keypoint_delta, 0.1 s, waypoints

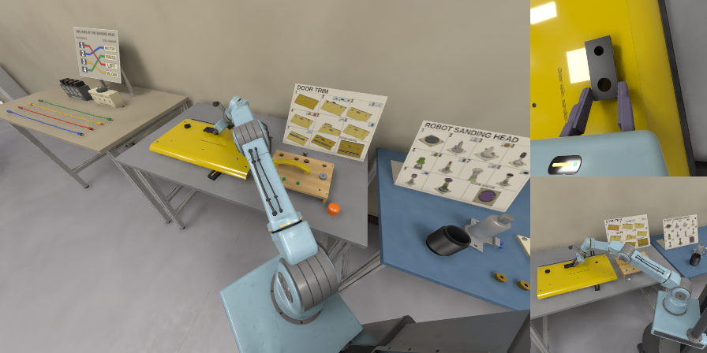R -243 514 832, -65 72 26, 37 0 93, 37. Head -30 47. Camera 595, 0 73 68, 100 0 0

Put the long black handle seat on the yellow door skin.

R501511500503498510494498490 E502500
